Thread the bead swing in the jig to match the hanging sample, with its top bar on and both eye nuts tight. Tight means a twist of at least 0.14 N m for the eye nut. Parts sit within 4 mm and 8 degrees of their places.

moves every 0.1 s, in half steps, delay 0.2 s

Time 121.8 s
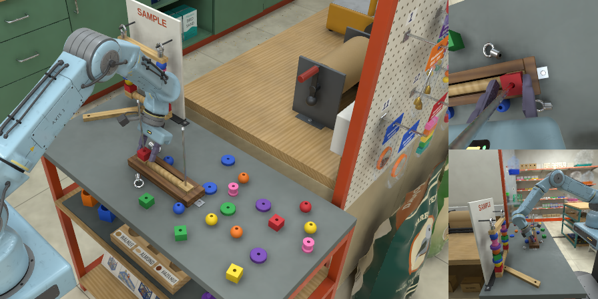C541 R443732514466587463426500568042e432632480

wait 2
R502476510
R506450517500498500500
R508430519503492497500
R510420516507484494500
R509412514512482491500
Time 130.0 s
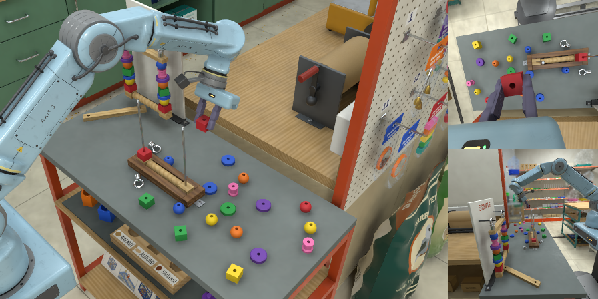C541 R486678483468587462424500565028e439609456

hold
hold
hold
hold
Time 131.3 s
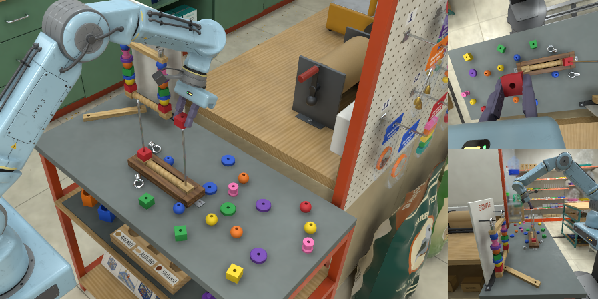C541 R475680485466587463426500567028e434605455

hold
hold
hold
R500522500
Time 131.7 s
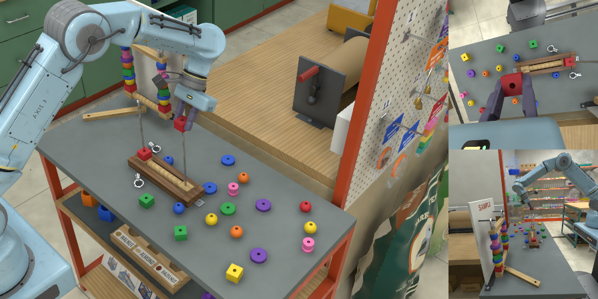C541 R475682485466587463426500567028e435605455

R500548500
R500576500
R502590500
R500598500
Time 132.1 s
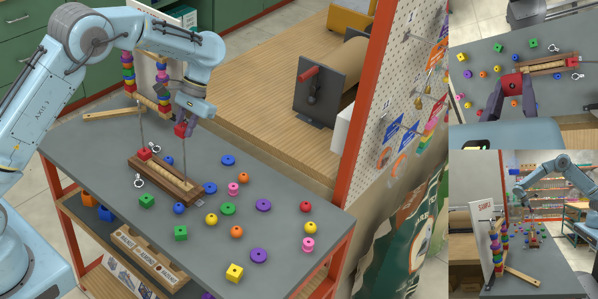C541 R475691485466587463426500567028e437608457

R500598500
R500598500
R500596502
R500588500
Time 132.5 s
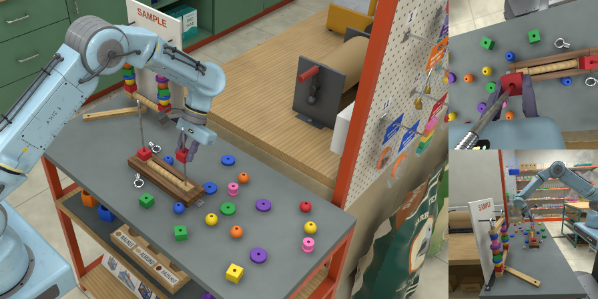C541 R475713485466587463426500568028e442618462

R500576500
R500556500
R500536500
R500516500
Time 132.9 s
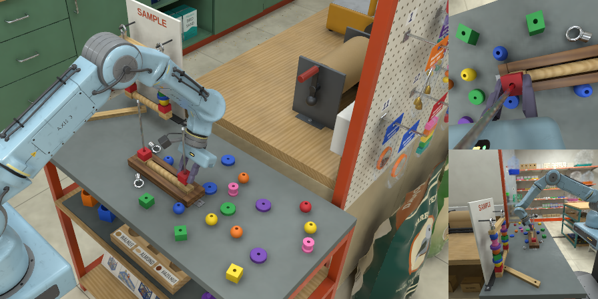C541 R475729485466587463426500568028e446628466

R500508500500500500513
hold
hold
hold
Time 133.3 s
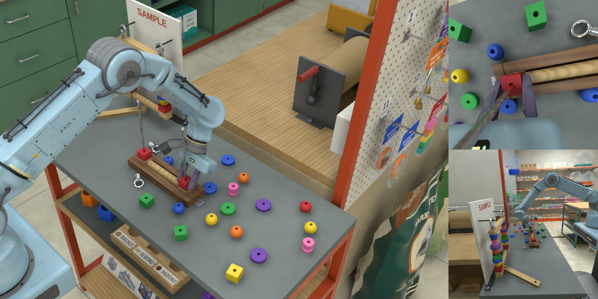C541 R475732485466587463426500568042e447630467

hold
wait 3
R502476510
R506450519500498500500
R509428521503492497500
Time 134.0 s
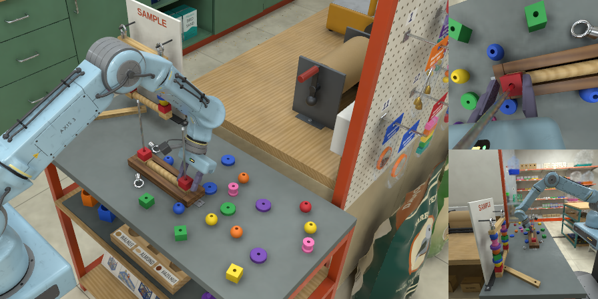C541 R475730485466587463426500568042e447629467

R511418514505484495503
R512412510510482492500
R516412507514484491500
R528430496511484493500
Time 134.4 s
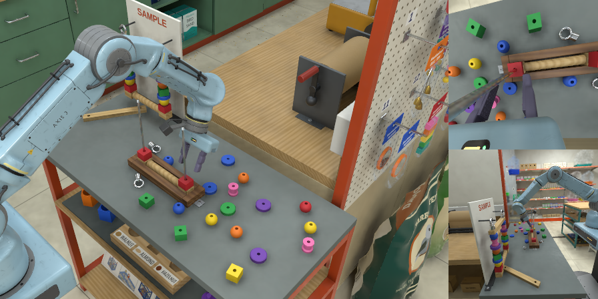C541 R477713489473589464420500560045e442619464

R544454486505480497500
R570478474500474500500
R590492462496468501500
R600508451492466502500
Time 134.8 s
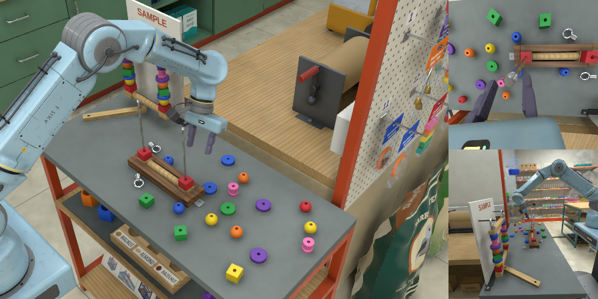C541 R489701485482592465410500544045e442614459

R599516447490464502500
R597518446490464502500
R595520446490464502500
R595520446492462500500
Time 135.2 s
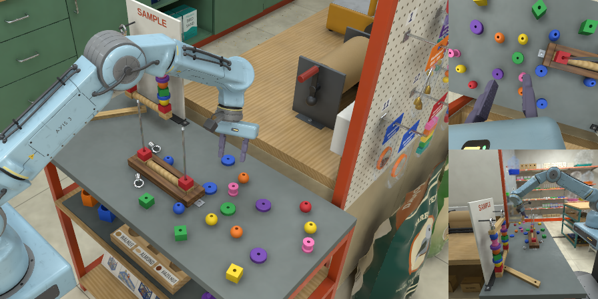C541 R508704476490589456402500522045e452624457

R595520448494462499500
R597520450496462499500
R596526452498462498500
R590534455500462498500
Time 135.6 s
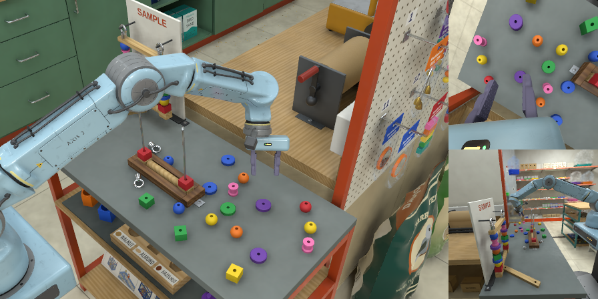C541 R529708464503587451400500494045e461635453

R587544458500462500500
R574558465500464500500
R559570472500466498500
R541564481502472498500
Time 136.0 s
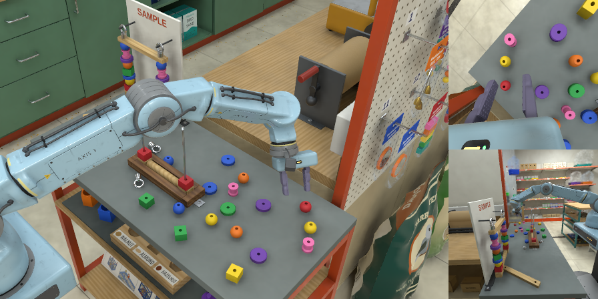C541 R549719455517587453407499464045e469647447

R524550487502482500500
R510532492500492500500
R504516499
R500506502
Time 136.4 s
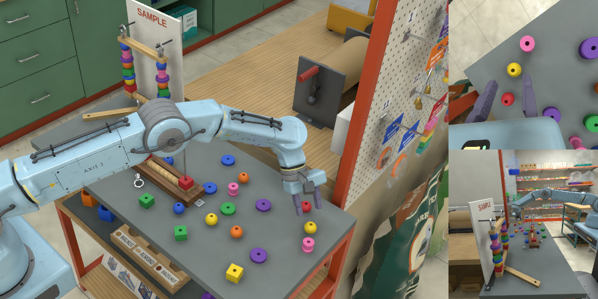C541 R554728452523587455411499454045e472654444

R500502500
hold
hold
hold
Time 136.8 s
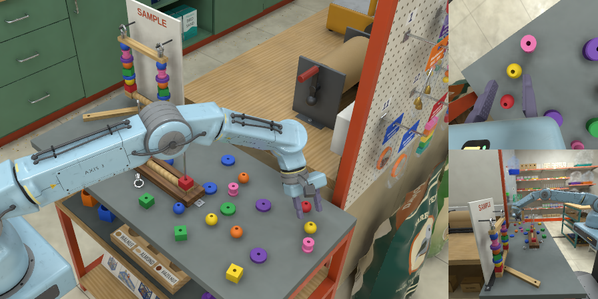C541 R554729452523587455411500454045e472654444

R503516495
R508534490
R510546488
R510546488
R508534490
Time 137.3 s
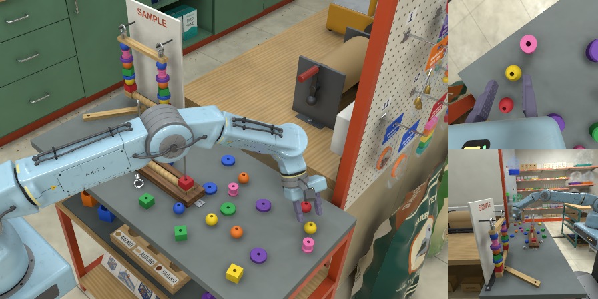C541 R555734450523587455411500454045e474660444

R507522494
R504510499
R502504500
hold
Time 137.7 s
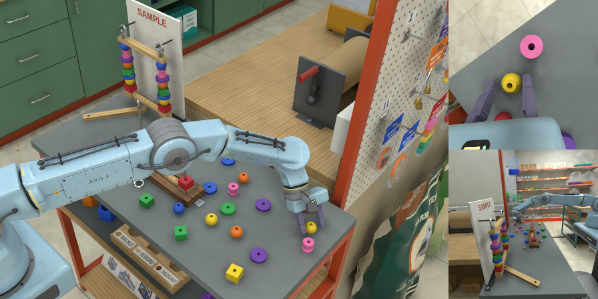C541 R556740449523587455411500454045e475665443

hold
R500500500500498500460
R500500500500498500460
R500500500500500500460
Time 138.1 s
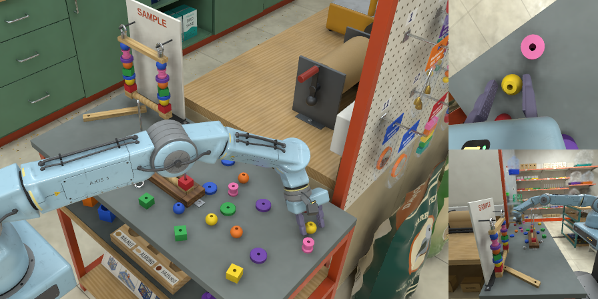C541 R557741449523587456412500453043e475665443

R500500500500500500467
hold
hold
R498496502
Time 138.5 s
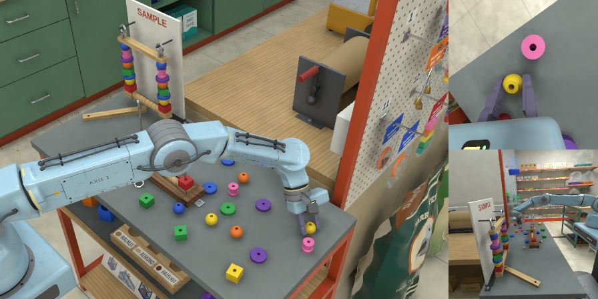C541 R557741449523587456412500453030e475665443

R491478506500502500500
R480454511500506500500
R463436516502518500500
R446430524500530500500
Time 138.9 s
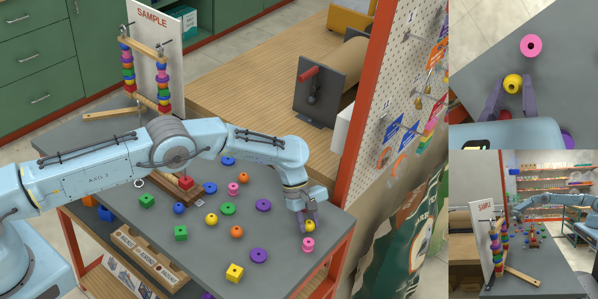C541 R554736450523587455411500455030e474659444

R435428531500536500500
R428428535500540500500
R424428535500540502500
R424430535498540502500
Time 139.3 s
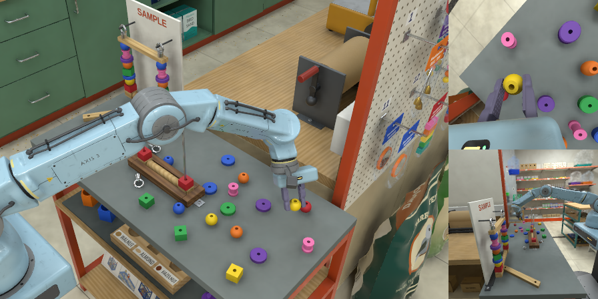C541 R541720456511587452402501478030e467644449

R422432536498540500500
R420432538500540500500
R418434539500540502500
R419436541500540502500
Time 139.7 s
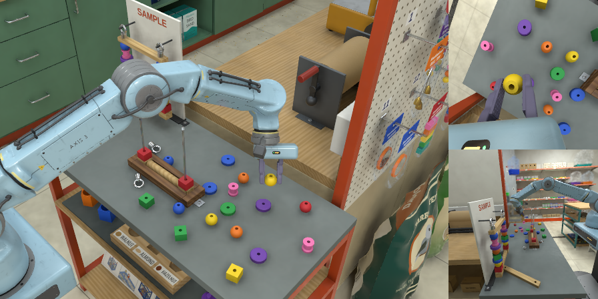C541 R525705464497587450400501507030e459631453

R419436541500540502500
R419436541500540502500
R417438541500540502500
R417442543500538500500
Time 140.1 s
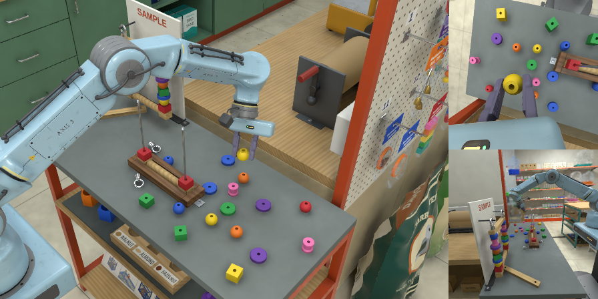C541 R507691472482587454407500536030e450621456

R417448543500538500500
R421454540498536502500
R434468535498528502500
R451482527500518502500
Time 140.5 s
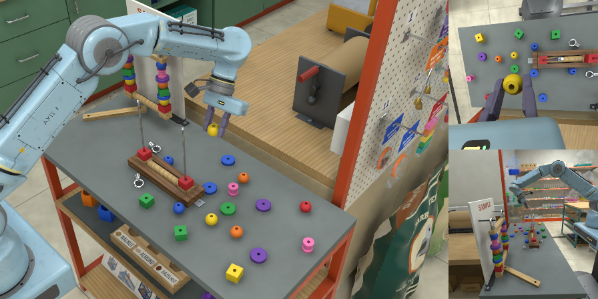C541 R489680481470587460420500560030e440611457

R469494517500510500500
R485500507
hold
hold
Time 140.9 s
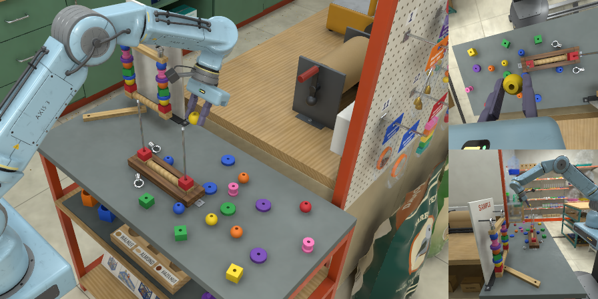C541 R482678485467587463426501567030e436608458

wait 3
R482502500
R466506502
R466508502
R475508499
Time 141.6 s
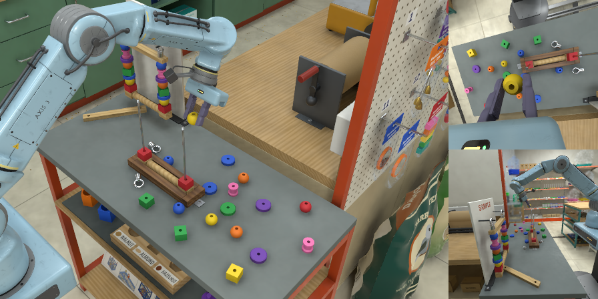C541 R479678485467587463426500567030e434606457

R485510499
R494510501
R500514500
R502514500
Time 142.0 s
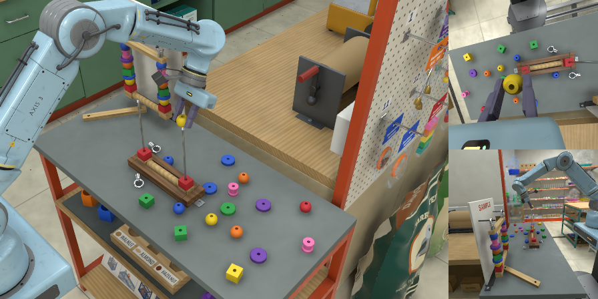C541 R474680485467587463426500567030e432605457

R500508500
hold
hold
hold
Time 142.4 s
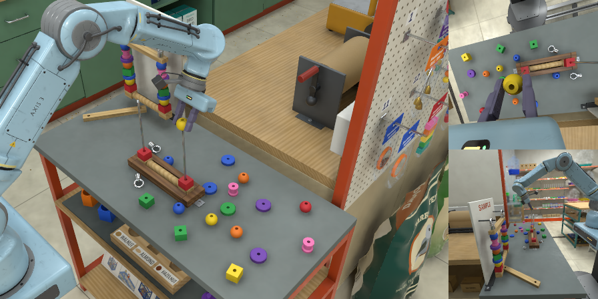C541 R475682485467587463426500567030e432605458

R500522500
R500546500
R502572500
R500586500
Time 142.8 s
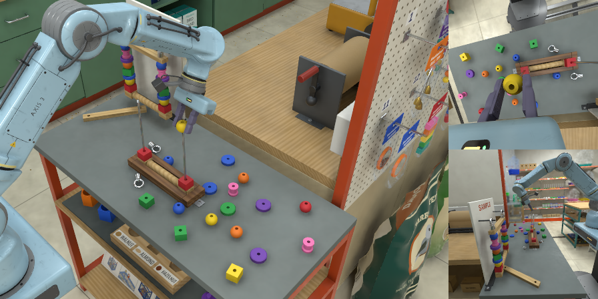C541 R475687485467587463426500567030e433607459

R500594500
R500594500
R500592500
R500588502
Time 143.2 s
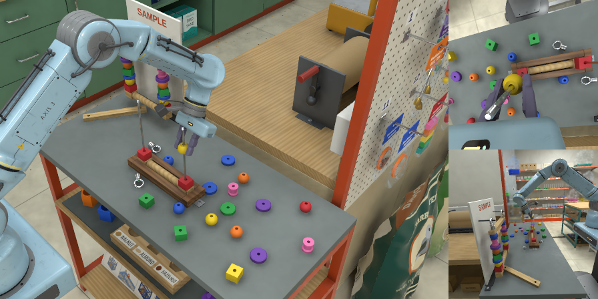C541 R475707484466586463426500567030e438616464

R500574500
R500558500
R500536500
R502520500500500500514
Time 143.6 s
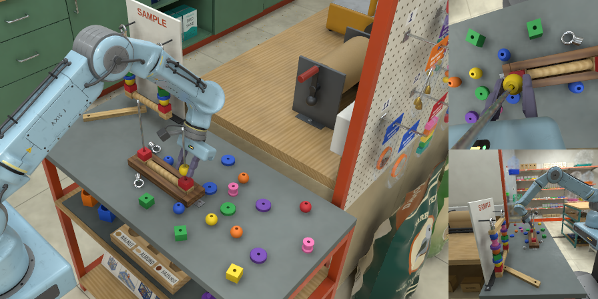C541 R474723485467587463426500567030e442625468

R502508500
R500502500
hold
hold
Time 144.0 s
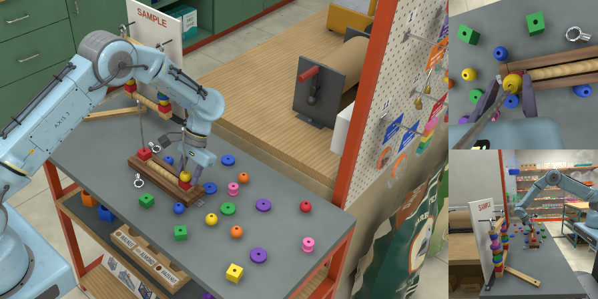C541 R475726485466586463426500567044e443627468

hold
R502478508
R504454518
R511432522503502497500
R521420520505502497500
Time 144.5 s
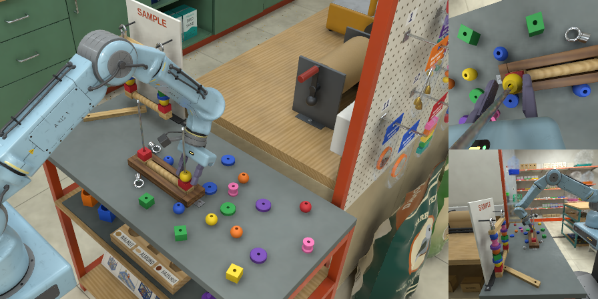C541 R475721486467587463426500567044e442625468

R528424508505504495500
R534438495505506495500
R539458473505504497500
R543478452
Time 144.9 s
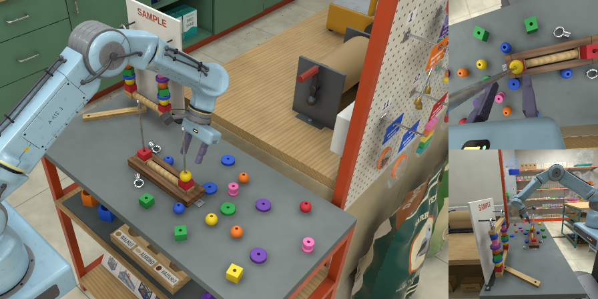C541 R480707489469589466428501569044e440618463

R539504436498498502500
R532528431495498505500
R529554436493498506500
R527572445493498506500
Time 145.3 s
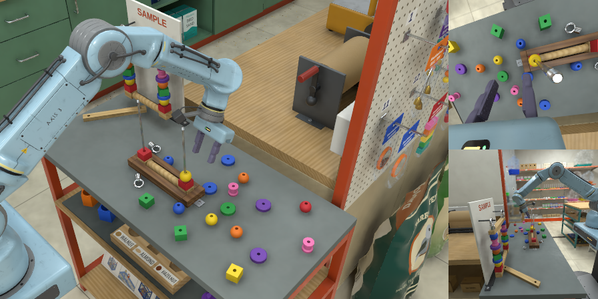C541 R488704478468589467428500569044e446617458

R523580454495496503500
R520578463
R512566473500498500500
R504550483
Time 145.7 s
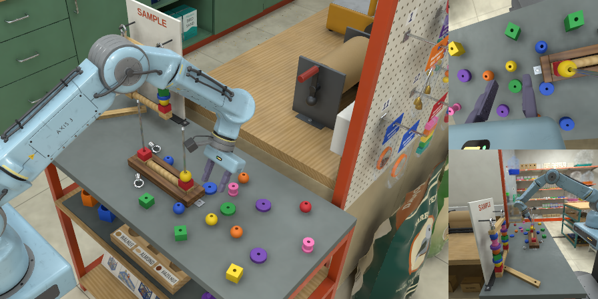C541 R494720466466586463427500568044e454627457

R500530490
R499514496
R500504498
hold
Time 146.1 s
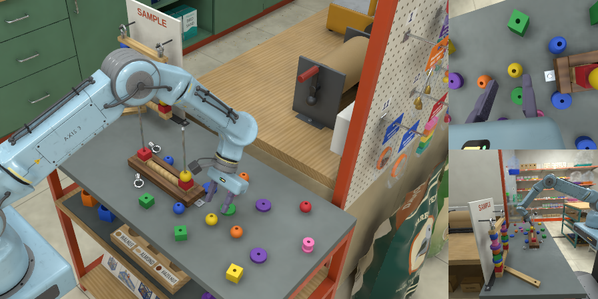C541 R495729463466586463426500567044e456631457

hold
hold
hold
R495518497
R492534493
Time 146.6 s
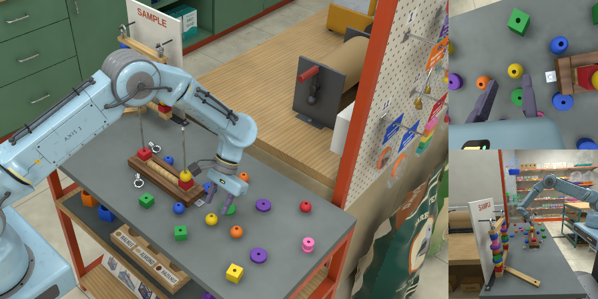C541 R495729463466586463426500568044e456631457

R492544492
R492544490
R493534489
R498520492
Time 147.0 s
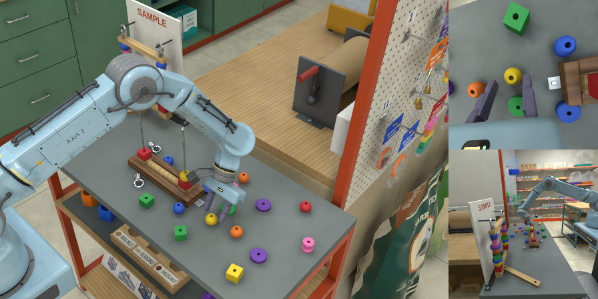C541 R493738461466586463426500568044e458635458

R501508496
hold
R500500500
hold
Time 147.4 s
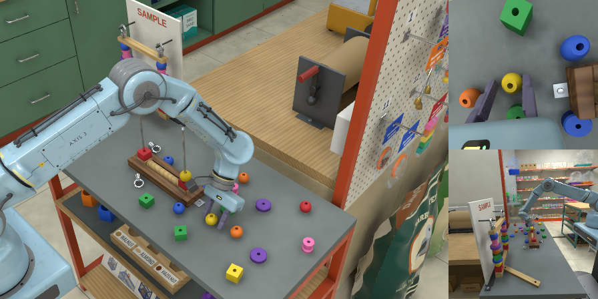C541 R493740460466586463426500568044e459636458

R500500500500500500460
R500500500500500500460
R500500500500500500460
R500500500500500500466
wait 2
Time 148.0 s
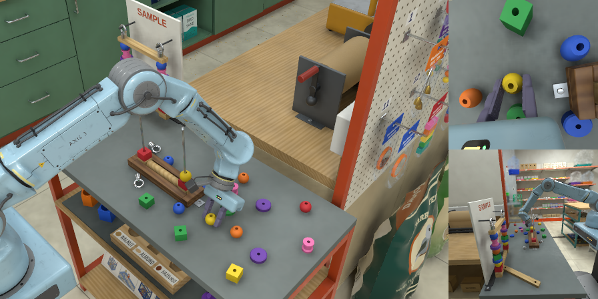C541 R493741460466586463426500568030e459636458

R498496502
R493476508
R489450515502498500500
R479426527503496497500
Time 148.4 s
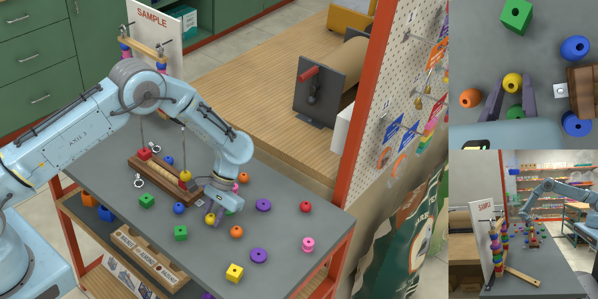C541 R492740460466586463426500568030e458635458

R475414536505492495500
R485404542507490492500
R499402541507490494500
R507410550505494497500
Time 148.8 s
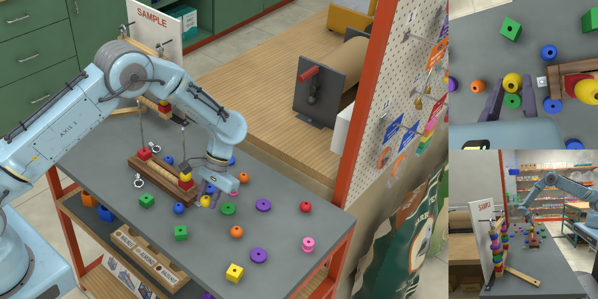C541 R488723467470589465423500564030e449621457

R504422563505498497500
R489442578505506497500
R470460587507512494500
R447472585507514494500
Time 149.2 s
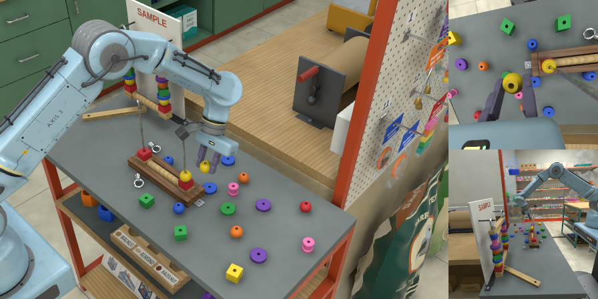C541 R489705479475591468421500562030e443615458

R429476575503514497500
R417472561500514502500
R410464549497510505500
R413450540492504508500
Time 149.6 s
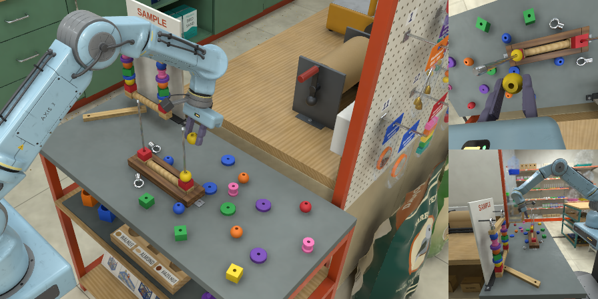C541 R476698496474593473428500570030e434611463

R420438538490498510500
R435434541490492510500
R446434543490490510500
R459452544493492508500
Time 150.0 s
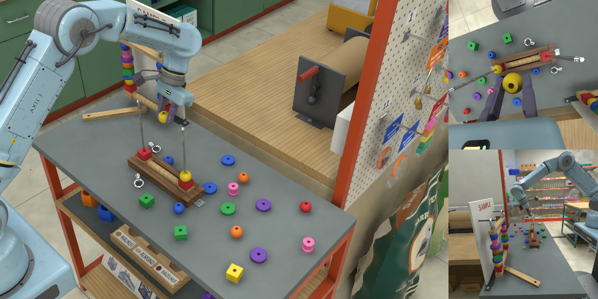C541 R458687505469590469430500571030e425607465

R472474539497496505500
R483490524
R490500512
hold
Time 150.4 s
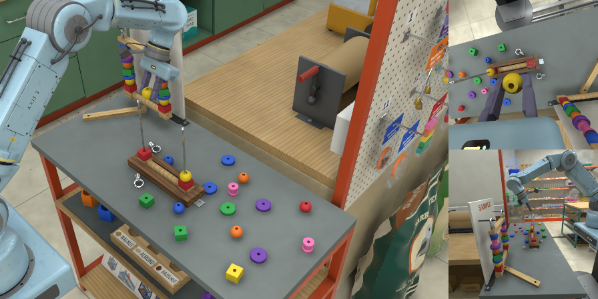C541 R450678514467587463426500567030e422608469

hold
hold
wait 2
R487502499
R472506496
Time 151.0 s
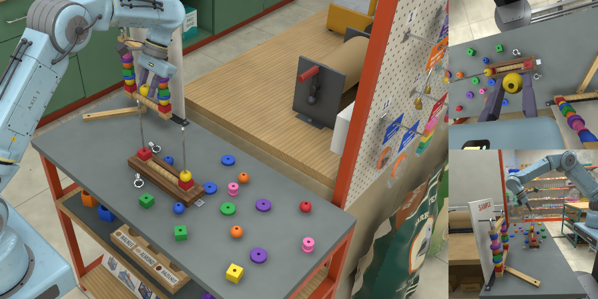C541 R449678515466587464426500567030e422609469

R469506497
R477508497498500500500
R489510498
R496512501
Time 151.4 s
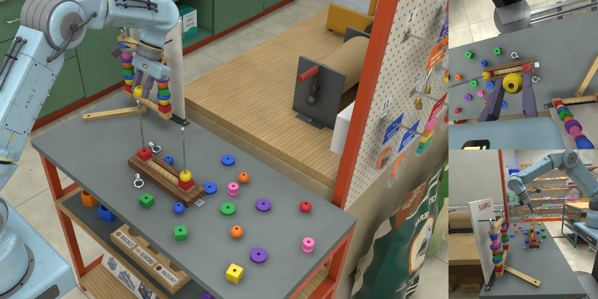C541 R444679514466587463426500567030e419606469

R500512500
R502512500
R500508500
R500504500
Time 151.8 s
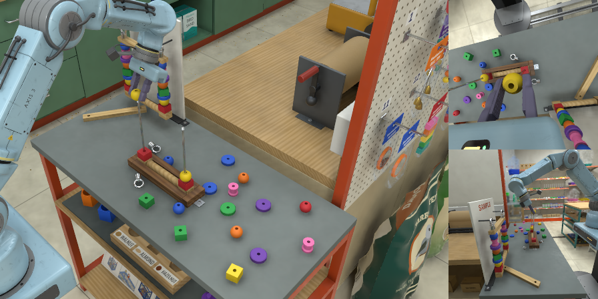C541 R443682514466586463426500567030e419607469

hold
hold
R500520500
R500546500
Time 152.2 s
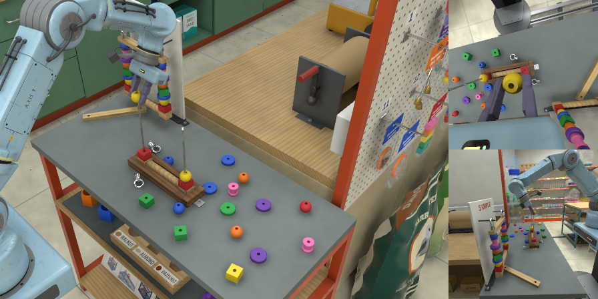C541 R443682514466586463426500567030e419607469

R500572502
R500586500
R500594500
R500596500
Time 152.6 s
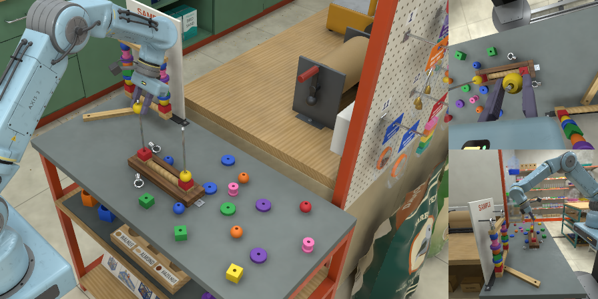C541 R443696514466586463426500567030e421613473

R500592500
R500586500
R500572500
R500558500
